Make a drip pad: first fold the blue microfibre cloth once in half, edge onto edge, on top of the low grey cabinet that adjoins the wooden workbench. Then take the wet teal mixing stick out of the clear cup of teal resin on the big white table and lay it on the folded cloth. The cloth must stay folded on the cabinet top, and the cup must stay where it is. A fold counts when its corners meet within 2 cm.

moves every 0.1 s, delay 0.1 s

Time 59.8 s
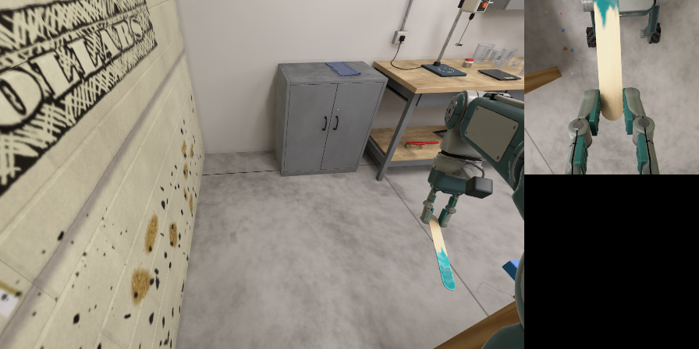C541 R581590320490593464404500529017

B569521504
B570522504
B571522504
B571522504
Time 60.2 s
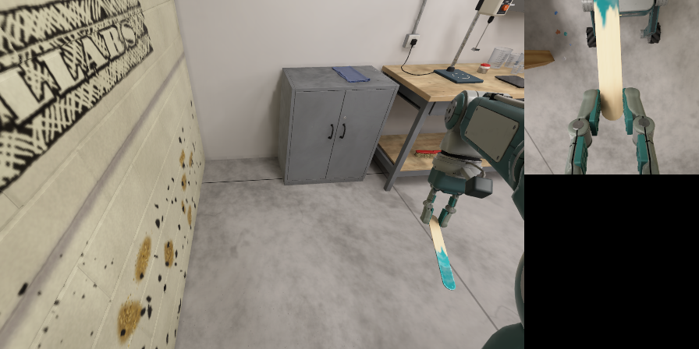C541 R581590320490593464404500529017

B571522504
B570521504
B569521504
B567521504
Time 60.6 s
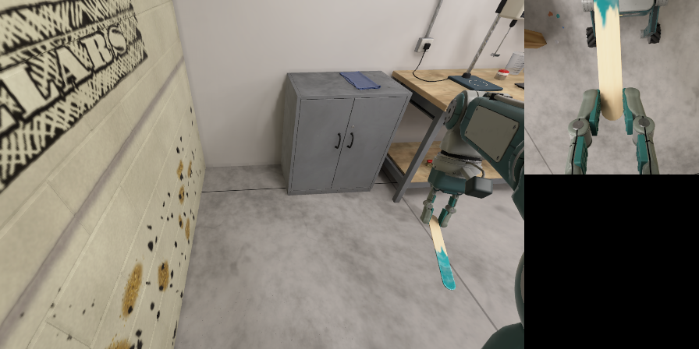C541 R581590320490593464404500529017

B566520503
B563519503
B559518503
B555517503
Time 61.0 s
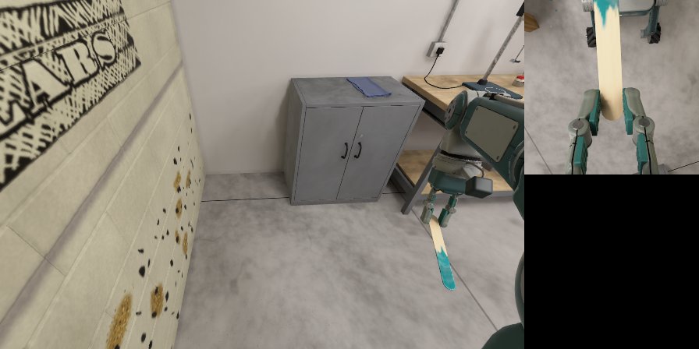C541 R581590320490593464404500529017

B552516503
B548515503
B543514503
B539512503
